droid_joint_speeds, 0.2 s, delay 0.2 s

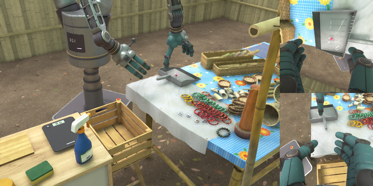R joints -55 82 -7 80 58 49 -44, 262 566 916, -55 44 -71, 63 78 0, 71, tips 0 -51 232, 37 48 235, 0 48 235, -37 48 235. L joints 80 27 -9 121 -48 15 112, -39 735 894, -25 5 -97, 85 -46 -25, 189, tips 0 109 232, 37 -107 235, 0 -107 235, -37 -107 235. Torso joints 214. Camera 1643 1143 1668, -78 -33 -53, -39 92 1

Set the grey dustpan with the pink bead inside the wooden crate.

[0.29, -0.32, -0.04, 0.55, 0.40, -0.30, -0.30, 0.65, 0.000, 0.000, 0.000, 0.000, 0.000, 0.000, 0.000, 0.000, 0.000, 0.000, 0.000, 0.000, 0.05, 0.01, 0.12, -0.06, 0.38, 0.13, 0.19, 0.19, 0.000, -0.013, 0.001, 0.000, 0.035, 0.000, 0.000, 0.036, 0.000, 0.000, 0.035, 0.000, 0.002]
